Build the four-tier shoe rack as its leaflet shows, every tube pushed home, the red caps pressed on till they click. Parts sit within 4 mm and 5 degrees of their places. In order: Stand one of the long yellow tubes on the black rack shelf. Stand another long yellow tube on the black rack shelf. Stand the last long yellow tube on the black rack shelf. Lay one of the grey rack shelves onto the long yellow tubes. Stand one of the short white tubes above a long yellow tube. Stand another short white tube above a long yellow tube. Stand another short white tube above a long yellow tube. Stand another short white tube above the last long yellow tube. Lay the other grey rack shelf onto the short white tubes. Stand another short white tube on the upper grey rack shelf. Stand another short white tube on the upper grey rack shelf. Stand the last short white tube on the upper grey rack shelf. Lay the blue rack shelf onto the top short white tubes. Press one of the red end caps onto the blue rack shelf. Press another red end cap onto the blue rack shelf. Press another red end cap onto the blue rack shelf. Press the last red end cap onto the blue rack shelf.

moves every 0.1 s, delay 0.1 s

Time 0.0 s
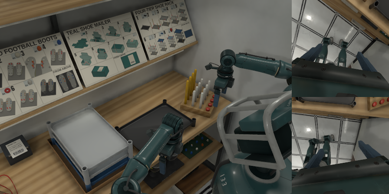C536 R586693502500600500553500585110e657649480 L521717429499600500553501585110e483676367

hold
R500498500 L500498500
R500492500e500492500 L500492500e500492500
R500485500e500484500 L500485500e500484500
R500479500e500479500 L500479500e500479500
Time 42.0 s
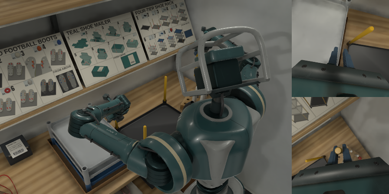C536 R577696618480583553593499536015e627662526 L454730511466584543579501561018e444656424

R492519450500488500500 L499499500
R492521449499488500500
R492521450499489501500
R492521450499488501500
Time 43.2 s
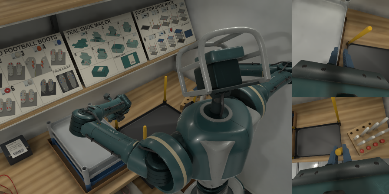C536 R568721556458583537566500575015e656656502 L454730510466584543579500561018e444656424

R499514490 L500500500500500499500
hold
L500500500
R500500500
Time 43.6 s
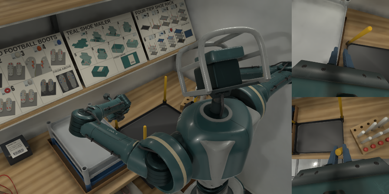C536 R568724553457583536565500576015e656656502 L454730510467584543579500561018e444656424

R500501500499500499500
R500501499495500494500
R501501497491500490500
R500500497493500493500
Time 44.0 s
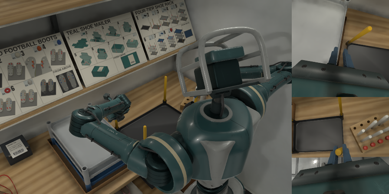C536 R568725553464588530565500576015e654657505 L454730511467584543579500561018e444656424

hold
R501500500500500499500
hold
hold
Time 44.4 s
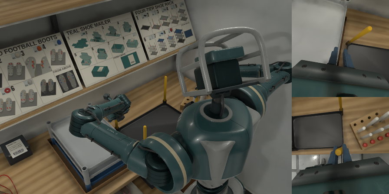C536 R568725552466590528564500576015e653658506 L454730511467584543579500561018e444656424

R499508500
R499515500
R499519500
R499516500
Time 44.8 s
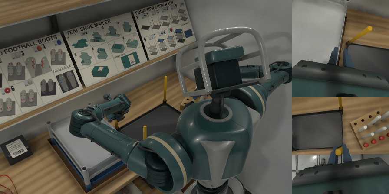C536 R568730553466590528565500576015e652659507 L454730511467584543579500561018e444656424

R500510499
hold
R500500500
hold
R500501500 L499502501
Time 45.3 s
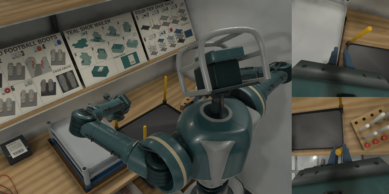C536 R568733552466590529565500576015e651659507 L454730511467584543579500561018e444656424

R500503500 L496510505500499500500
R500506500 L492519510
R500507500 L490524513500499500500
R500507500 L489524514
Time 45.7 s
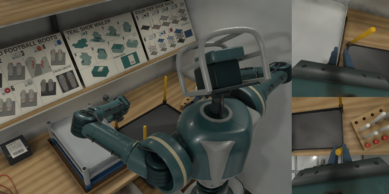C536 R568734552466590529565500576015e651660508 L452736514467584543578500562018e446661427

R500503500 L490522513501499501500
R500502500 L491520512
L493517510500499500500
L495513507
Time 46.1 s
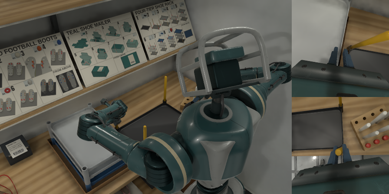C536 R568735552466590529565500576015e651660508 L447745519465584542578500563018e449668430

L497507504
hold
hold
R500502500500500500519 L500502500500500500482
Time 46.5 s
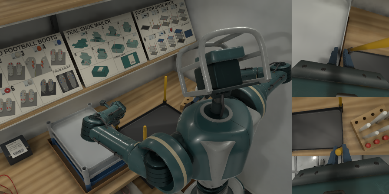C536 R568735552466590529565500576015e651660508 L446747520465584542577500563018e450669431

hold
hold
hold
R501497499 L499500499
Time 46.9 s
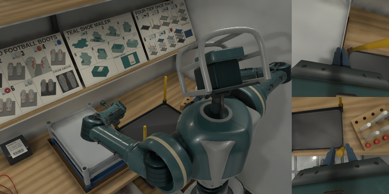C536 R568735552466590529565500576034e651660508 L446747520465584542578500563003e450669431

R505486496 L499489499499500500500e499488501
R509472493 L500476498498500501500
R513460489e518491478 L504468493499500502500
R516455488500499501540 L509469483499500503500
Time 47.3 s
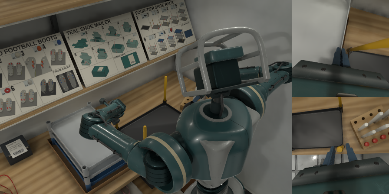C536 R570727550466590529565500576034e656656502 L446741520465584541578501563003e448663430

R514462492501495504540 L517474471
R511474496503491506540 L523480461
R509481499504488508540 L526483456498500501500e487481479
R508484500505487510540 L527482456e490479481
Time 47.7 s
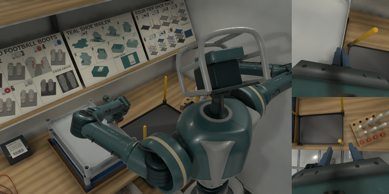C536 R576712547458586528557501582062e662653491 L455731506464584542577501563003e442655421

R508485502505486510540 L525477458e492480482
R508486502505486510535 L523470463e493479482
R508486502505486510500 L516459476e498474487
R508486501506487510500 L512453488499501502500e502471491
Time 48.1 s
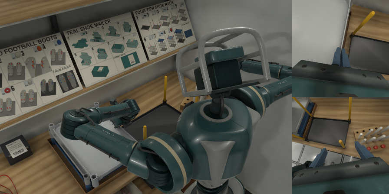C536 R579706548440576524539503592098e666654482 L465720489465584541577502563003e439646413

R507488501505488509500 L521460496499507502500e505476498
R506491501504491507500 L534474499499513501500e508484506
R503495501502495504500 L544487501499516501500e510490514
R501498500 L549496502500518501500e513493519
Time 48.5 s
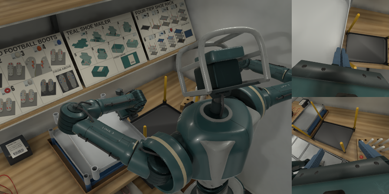C536 R582701549428567518525500597110e667657479 L476706488470584545585502553003e441639414

R500500499500499500500 L550499502500519502500e514497522
L547499503500519502500e514498521
L543499504499518501500e514499520
L541499506499518501500e514499519
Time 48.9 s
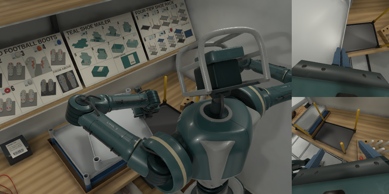C536 R582701548428567517523500597110e667658479 L497706489483584552596503528003e447638423

L538499508500518501500e513500517
L535499510501519501500e512500515
L530499512500519501500e511500513
L527499514500518501500
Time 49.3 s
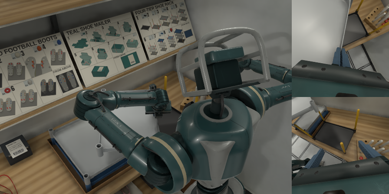C536 R582701548428567518523500597110e667658479 L513706493499584555600502499003e451639429

L524499515501518501500
L522498517501518502500
L519498519501518502500
L516498522501518501500
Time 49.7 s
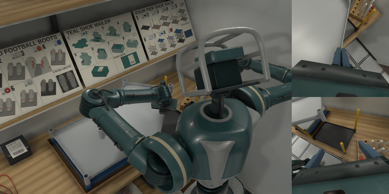C536 R582701548428567518524500597110e667658479 L523706500514584553596502472003e455641433

L513499524501518501500
L511499525501518502500
L511498525502518502500e511508512
L510498524502518501500e511511512
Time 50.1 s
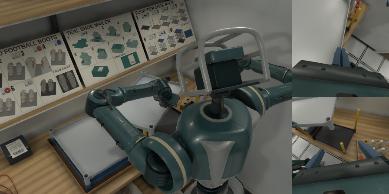C536 R582701548428567518524500597110e667658479 L529706510528584546584502446003e458646438

L510499521502517501500e511514512
L509502517502516501500e511514511
L506506513502511502500
L503511509502505502500
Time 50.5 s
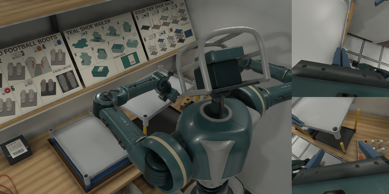C536 R582701548428567518524500597110e667658479 L534707519539584538568501427003e463653443

L502507505502502501500
hold
L500499500
hold
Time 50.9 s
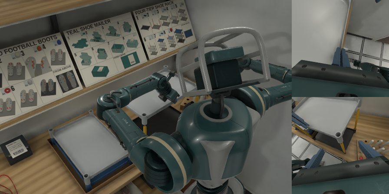C536 R582701548428567518523500597110e667658479 L534710521540584537566502425003e464655444

L500499500502500502500
hold
L499502500
L499509501
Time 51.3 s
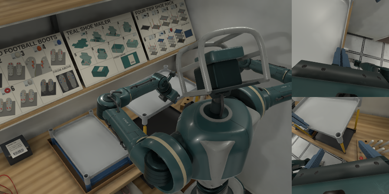C536 R582701548428567518523500597110e667658479 L535710521539584538566503425003e464655444

L499514501502500501500
L500515501
L500514500
L500514500
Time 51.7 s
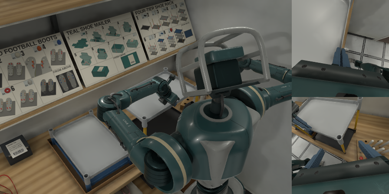C536 R582701548428567518523500597110e667658479 L534716521539584538566504425003e464659444

L500514500
L499513501
L499510500
hold
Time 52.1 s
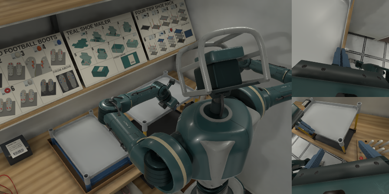C536 R582701548428567518523500597110e667658479 L535722521539584538566504425003e465662445

hold
hold
L499502501
L499502500500500501515
L499501500
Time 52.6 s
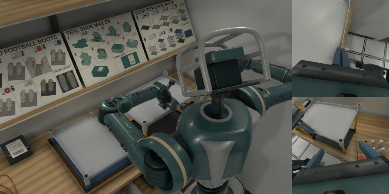C536 R582701548428567518523500597110e667658479 L535722521539583538566504425003e465662445

L499501500500500501500
hold
R502500501500500500460 L499500499e500495501
R514500503500500500460 L494488494
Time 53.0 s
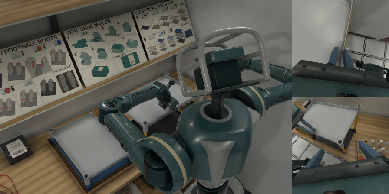C536 R582701548428567518523500597110e667658479 L534721521539584538565504424018e465661445

R527501506500501500460 L487476488500499500500
R528505508499505499460 L478471483500496500500
R520511511498509497460 L470474482500493500500
R509515513497513496460 L464484484500488499500e475482475
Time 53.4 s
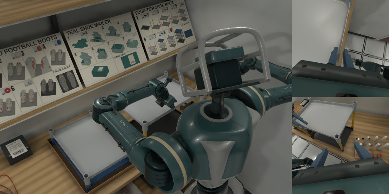C536 R592702551429568520528501596074e668658476 L528712515537584540568504427018e456654437

R501517514497516496464 L461494486499483499500e477484474
R497518513497517496500 L460498486499482499500e480488475
R497518513497517496500 L459499486500482500500e481490474
R497517513497517496500 L458499485500481500500e482491473
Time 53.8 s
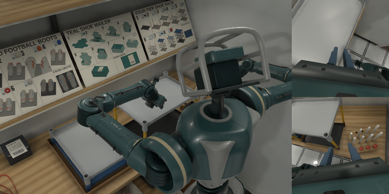C536 R592710557439573532550503587038e667653480 L511709509528583548584503446018e446648426

R497518513497517496500 L458500485499481500500e484493474
R497518512497517496500 L459499486499482499500e485496474
R497518512496517496500 L459499486500482499500e486496473
R497518512496517496500 L458499485500481500500
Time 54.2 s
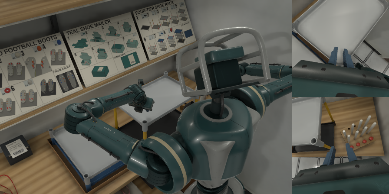C536 R591718562453578542570503572034e663649488 L493708503514583554596502471018e439645414

R498518512497517496500 L458499485499482500500
R499518512497518496500 L458500485499482500500
R498518512497517496500 L458500484500481500500
R497520513498515497500 L459499484500481500500e493498476
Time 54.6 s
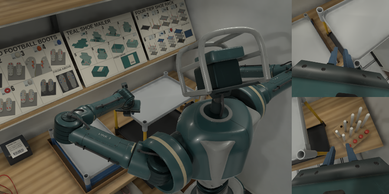C536 R590726567470583547585502552034e659653497 L475708496499583555600502498018e435646403

R496524515498512498500 L459499484500482500500e494496476
R495526515498507498500 L459500485500482499500
R494524514499503499500 L460501485500481499500
R497514508 L463503485499481500500
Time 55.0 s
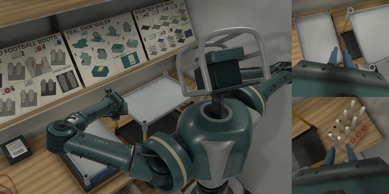C536 R588736574479585548592500539034e653659506 L457708489485583553597500526018e433646393

L465504485499482500500
R501500500 L468507486500482500500
R500500500 L469510486500482500500e499502493
L468515485500484499500
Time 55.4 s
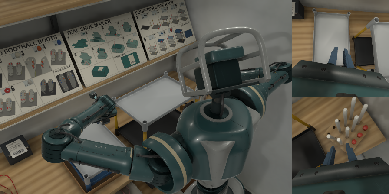C536 R588738575479585549592500539034e652659507 L442710483471584547586500551018e432647389

L468519485500488500500
L470529484
L472536485500498500500
L479537488
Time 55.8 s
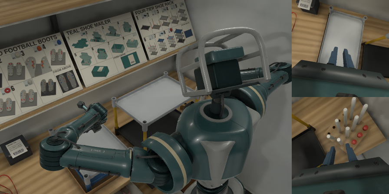C536 R587738575479585549592500539034e652659507 L429720476465584542577500563018e430653383

L488531492e499512496
L495518496
hold
hold
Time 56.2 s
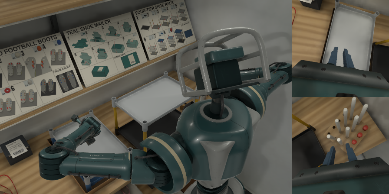C536 R587738575479585549592500539034e652659507 L424731473465584542577500563018e430657382

hold
hold
R497512506
R494525513
R492532516
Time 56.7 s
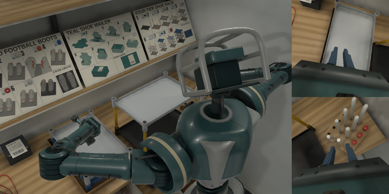C536 R587742577479585549592500539034e650662510 L424731473465584542577500563018e430657382

R493531516
R494526513
R495519510501500500500
R497510505
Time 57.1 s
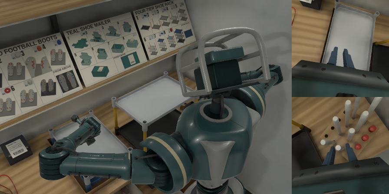C536 R584754583479585549592500539034e643668515 L424731473465584542577500563018e430657382

hold
R500500500
R500500500500500500466
hold
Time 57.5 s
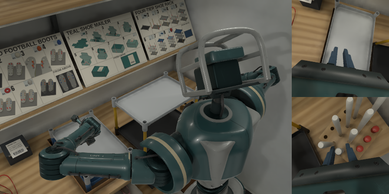C536 R583756584479585549592500539031e642669516 L424731473465584542577500563018e430657382

hold
hold
hold
hold
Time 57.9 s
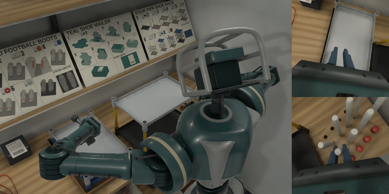C536 R583756584479585549592500539015e642669516 L424731473465584542577500563018e430657382

R500497500
R500484500
R500469500
R500457500
R500450500
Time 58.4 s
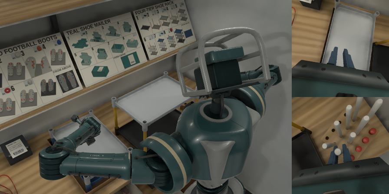C536 R583747584480585549592500539015e646665513 L424731473465584542577500563018e430657382

R500447500
R500446500
R500447500
R500447500
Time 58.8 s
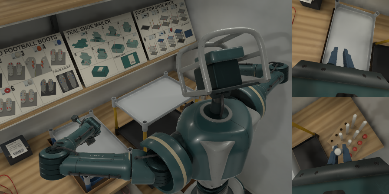C536 R583723584480585549592500539015e650660509 L424731473465584542577500563018e430657382

R498447499
R494447498
R487450495
R479453492499499501500
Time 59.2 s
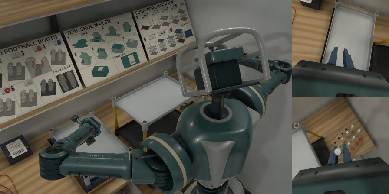C536 R582703584480585549592500539015e651659508 L424731473465584542577500563018e430657382

R468462489499496500500
R459471486500493500500
R452481483500492500500e475501521 Le501500500
R450489482500492500500e473500522
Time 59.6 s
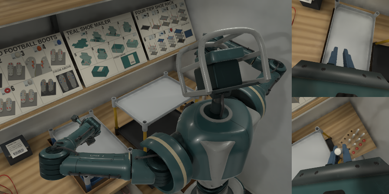C536 R567685578476585547589500546015e641661517 L424731473465584542577500563018e430657382

R449496482500492500500e471502521
R448500481500492500500e469503520
R448500481500492501500
R448500481500492501500
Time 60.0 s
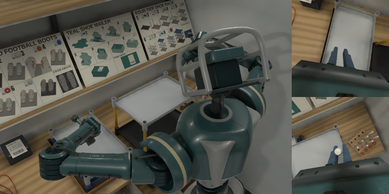C536 R545683570471585544583500556015e627661526 L424731473465584542577500563018e430657382

R448500481500492500500
R449500481500493500500
R449500481500493500500
R449501480500492500500e458497509
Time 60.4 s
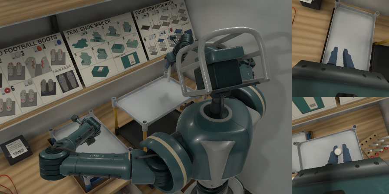C536 R523683561466585540576500565015e609662532 L424731473465584542577500563018e430657382

R449500481500492501500
R449499481500493501500
R449500480500493500500
R449500480500492500500
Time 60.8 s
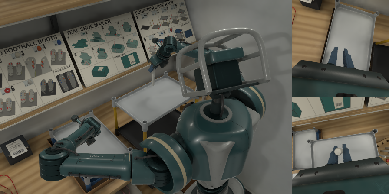C536 R501683553462585536569500573015e590661534 L424731473465584542577500563018e430657381

R449500481501492501500
R449500481501492501500
R449500481500493500500e455495489
R449500480500493500500e456493486 Le500498500
